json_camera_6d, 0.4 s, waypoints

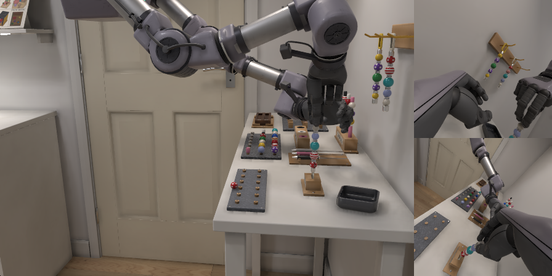R 235 -41 837, 3 97 24, 21 -25 95, 5, tips 15 38 124, 21 58 125, 5 57 125, -12 43 56, -28 40 51. L 302 -49 935, -16 43 -89, -92 25 29, 21, tips 15 -29 125, 22 -65 126, 5 -65 125, -12 -65 122, -32 -65 109. Base. Camera 338, -2 -97 -25
{"right": {"position": [0.235, -0.041, 0.837], "rotation": [-0.978, -0.024, 0.209, 0.209, -0.245, 0.947], "gripper": 0.005, "thumb": [0.015, 0.038, 0.124], "index": [0.021, 0.058, 0.125], "middle": [0.005, 0.057, 0.125], "ring": [-0.012, 0.043, 0.056], "little": [-0.028, 0.040, 0.051]}, "left": {"position": [0.302, -0.049, 0.935], "rotation": [-0.350, -0.864, -0.361, -0.923, 0.252, 0.291], "gripper": 0.021, "thumb": [0.015, -0.029, 0.125], "index": [0.022, -0.065, 0.126], "middle": [0.005, -0.065, 0.125], "ring": [-0.012, -0.065, 0.122], "little": [-0.032, -0.065, 0.109]}, "base": [0.000, 0.000, 0.000]}

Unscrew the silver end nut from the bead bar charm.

{"right": {"position": [0.233, -0.041, 0.837], "rotation": [-0.621, -0.183, 0.762, 0.784, -0.165, 0.599], "gripper": 0.008, "thumb": [0.015, 0.036, 0.125], "index": [0.021, 0.059, 0.126], "middle": [0.005, 0.059, 0.125], "ring": [-0.012, 0.043, 0.056], "little": [-0.028, 0.040, 0.051]}, "left": {"position": [0.301, -0.048, 0.935], "rotation": [-0.349, -0.865, -0.361, -0.923, 0.251, 0.292], "gripper": 0.020, "thumb": [0.015, -0.030, 0.124], "index": [0.022, -0.065, 0.125], "middle": [0.005, -0.065, 0.125], "ring": [-0.013, -0.065, 0.122], "little": [-0.032, -0.065, 0.109]}, "base": [0.000, 0.000, 0.000]}
